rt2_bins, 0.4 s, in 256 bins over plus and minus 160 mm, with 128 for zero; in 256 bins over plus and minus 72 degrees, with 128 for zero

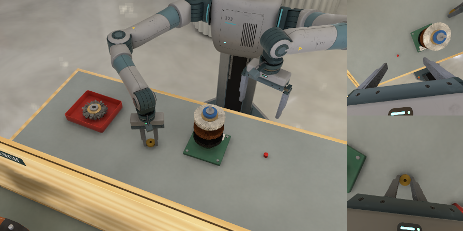R 702 -239 15, 0 0 -100, 36 -93 0, 36. L 620 161 283, 0 0 -100, -32 -95 0, 128. Base. Camera 1433 151 1082, -63 -24 -74, -33 94 -3

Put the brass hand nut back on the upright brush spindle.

0 123 145 195 128 128 132 203 126 159 70 128 128 128 80 128 128 128
